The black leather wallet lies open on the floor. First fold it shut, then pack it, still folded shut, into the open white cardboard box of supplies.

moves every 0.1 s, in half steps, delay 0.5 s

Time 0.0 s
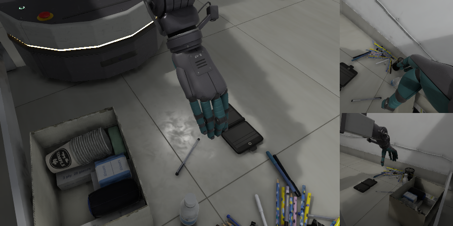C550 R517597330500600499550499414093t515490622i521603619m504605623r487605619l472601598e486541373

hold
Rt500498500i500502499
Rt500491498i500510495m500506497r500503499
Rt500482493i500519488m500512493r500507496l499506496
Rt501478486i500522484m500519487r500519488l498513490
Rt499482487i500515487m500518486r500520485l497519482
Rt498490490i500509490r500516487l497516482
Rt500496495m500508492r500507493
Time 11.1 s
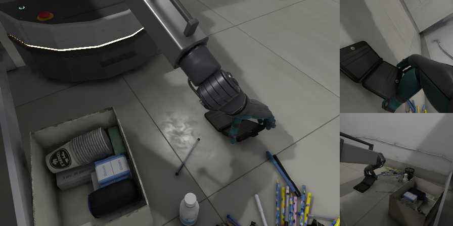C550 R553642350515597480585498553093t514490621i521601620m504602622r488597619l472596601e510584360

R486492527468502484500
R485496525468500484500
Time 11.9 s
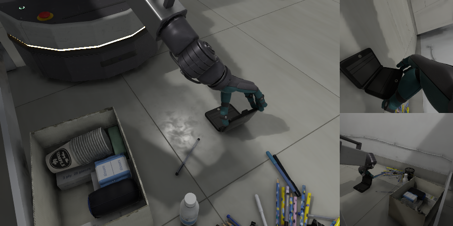C550 R548635359527586456585500553093t515490621i521600620m504602622r488597619l472595602e498580381

R485512525
R484514528504500502500
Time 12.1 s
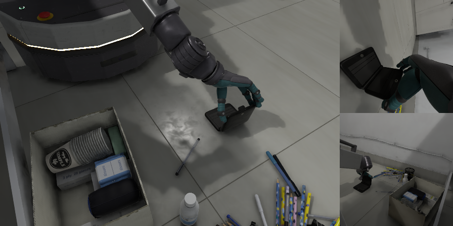C550 R547634362533576444585502552093t515490621i521600620m504602622r488597619l472595602e492583392

R485518530519500510500
R484524528530498515500
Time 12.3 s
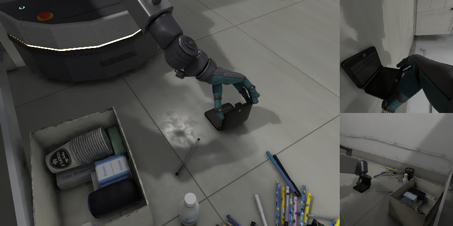C550 R545635364537567435586502552093t515490621i521600620m504602622r488597619l472595602e489586398

R486528524532498519500t501502501
R487534521533500518500
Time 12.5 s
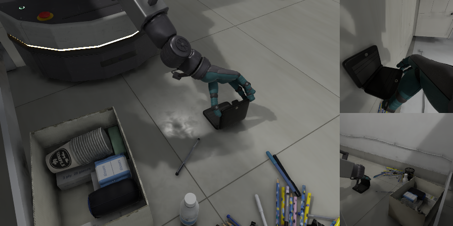C550 R543636367540561432585502552093t514490621i521600620m504602623r488597619l472595602e486588402

R490536515533500518500
R493538508534500519500
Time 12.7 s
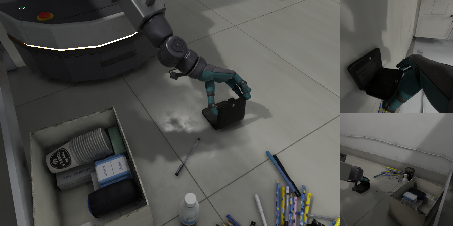C550 R541637370539564434585502552093t513490621i521600620m504602623r488597619l472595602e485588403

R498532504533500520500
R498524501531500517500
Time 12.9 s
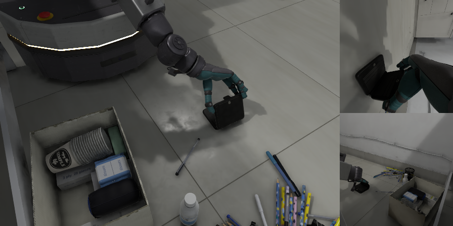C550 R540639373537571439585501553093t513490621i521600620m504602623r488597619l472595602e485587402

R498512501519500510500
R500504500
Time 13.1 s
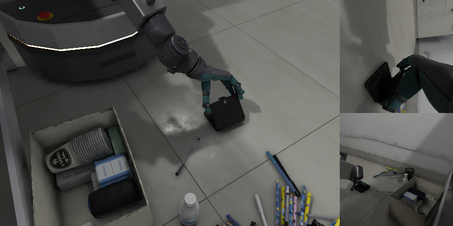C550 R538643376532580448585501553093t514490621i521600620m505602623r488597619l472595602e486588400

hold
R499500498501500502500
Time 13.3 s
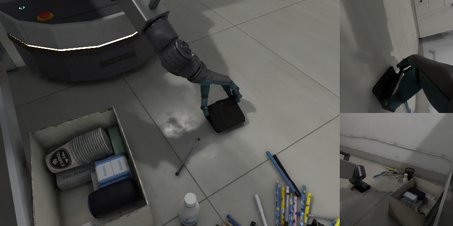C550 R537648377526588459585500553093t514490621i521600620m505601623r488597619l472595602e489589397

hold
Rt501501500m499497501r501498500
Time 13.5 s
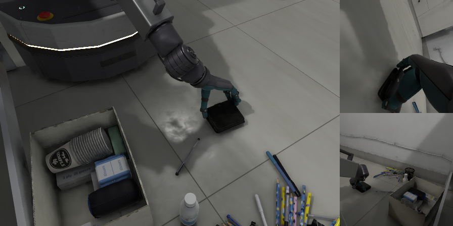C550 R537651378519593469585500553093t514490621i521600620m505602623r487597619l472595602e492590392

Rm499498500r500499500
Rt500501500m500499500
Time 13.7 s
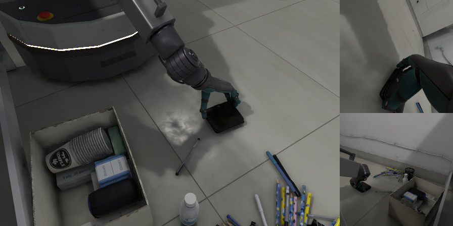C550 R537652378518594472585500553093t514490621i521600620m505602623r487597619l472595602e492591391

R500498500t499500500m501500500r500501500
Rt499499499i500501499m501501500l500501500
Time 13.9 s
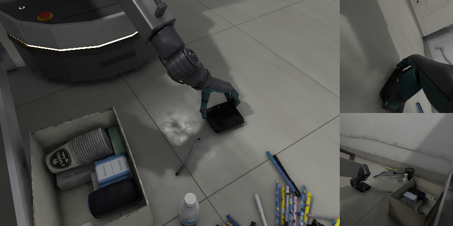C550 R537652378518594472585500553093t514490621i521600620m505602623r487597619l472595602e492590391

Ri500502499m500501500r500502500
Rt499498499m500501500r500502500l500502499
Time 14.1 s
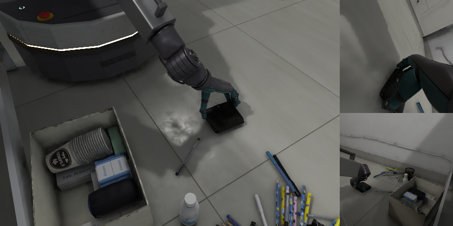C550 R537651378517594472585500553093t515490621i521600620m504602623r488597619l472595602e492590391

Rt500497498i500504498m500503499r500504500l500503499
Rt500493497i500508496m500508497r500503501l500506497
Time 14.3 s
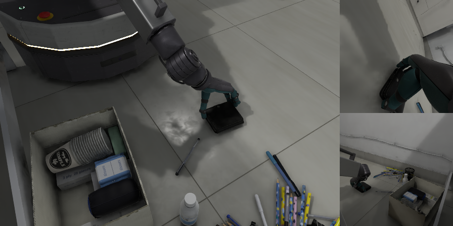C550 R537651378517594472585500553093t515490621i521600620m504602623r487597619l472595602e492590391

Rt499493497i500510495m499511495r500511497l500508495
Rt500496498r500513494l500511492
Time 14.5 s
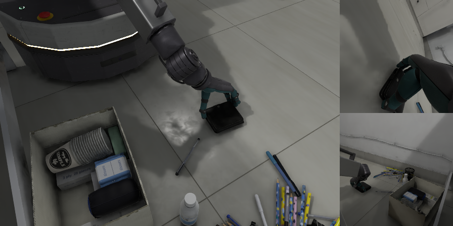C550 R537651378517594472585500553093t515489621i521601619m505603623r487598619l472596602e492590391

Rt501498499r500510495
Rm500501499r500505497
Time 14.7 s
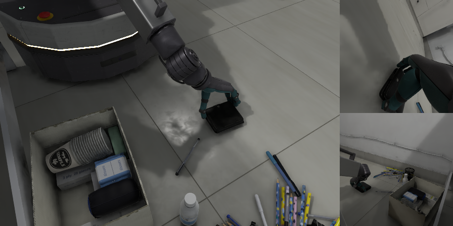C550 R537651378517594472585500553093t514488620i521602619m505603623r487599619l472596601e492590391

hold
hold
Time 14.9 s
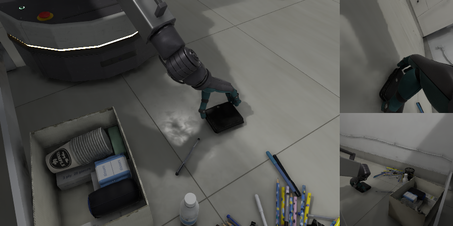C550 R537651378517594472585500553093t514484618i521607616m505609621r487603619l472600599e492590391

R502502499
R502500496503502501500
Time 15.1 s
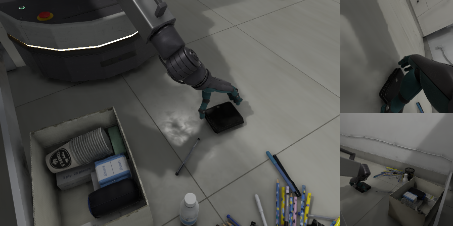C550 R537651378517594472585500553093t514481617i521612614m504614618r487610617l472605596e492590391

R505500493505506501500
R508498486509512504500
